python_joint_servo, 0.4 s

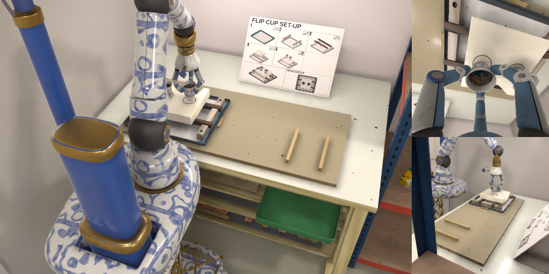R joints -6 21 4 112 -2 46 -63, 472 68 153, 1 0 -100, 28 96 1, 42, tips 0 -29 146, 26 15 146, -25 15 146. Torso joints 539. Base. Camera -614 -458 995, 68 29 -67, 36 -93 -4
arm.servo_j([-0.109, 0.369, 0.061, 1.959, -0.026, 0.806, -1.104])
arm.gripper.move(0.042)
arm.move_thumb(0.000, -0.029, 0.146)
arm.move_index(0.026, 0.015, 0.146)
arm.move_middle(-0.025, 0.015, 0.146)
torso.move(0.539)
base.move(0.000, 0.000, 0.000)

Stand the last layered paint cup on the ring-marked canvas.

arm.servo_j([-0.115, 0.383, 0.064, 1.959, -0.025, 0.790, -1.096])
arm.gripper.move(0.028)
arm.move_thumb(0.000, -0.027, 0.146)
arm.move_index(0.023, 0.013, 0.145)
arm.move_middle(-0.022, 0.013, 0.145)
